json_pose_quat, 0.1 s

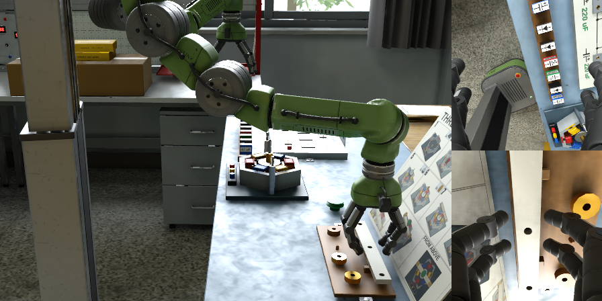R 522 -393 37, 0 0 -100, -98 21 0, 37, tips 19 -27 147, 18 26 147, -18 27 146, -18 -27 147. L 391 441 241, 0 0 -100, 88 -48 0, 126, tips 18 74 147, 18 -74 147, -18 -74 147, -18 74 147. Base. Camera 66 -1301 574, 16 93 -33, 98 -17 0
{"right": {"position": [0.522, -0.393, 0.037], "rotation": [0.002, -0.630, 0.777, 0.000], "gripper": 0.037, "thumb": [0.019, -0.027, 0.147], "index": [0.018, 0.026, 0.147], "middle": [-0.018, 0.027, 0.146], "ring": [-0.018, -0.027, 0.147]}, "left": {"position": [0.391, 0.441, 0.241], "rotation": [0.001, -0.860, -0.511, 0.000], "gripper": 0.126, "thumb": [0.018, 0.074, 0.147], "index": [0.018, -0.074, 0.147], "middle": [-0.018, -0.074, 0.147], "ring": [-0.018, 0.074, 0.147]}, "base": [0.000, 0.000, 0.000]}

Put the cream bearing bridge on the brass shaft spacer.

{"right": {"position": [0.522, -0.393, 0.033], "rotation": [0.003, -0.630, 0.777, -0.002], "gripper": 0.038, "index": [0.018, 0.027, 0.147], "middle": [-0.018, 0.027, 0.147]}, "left": {"position": [0.390, 0.441, 0.241], "rotation": [0.000, -0.860, -0.511, 0.000]}}
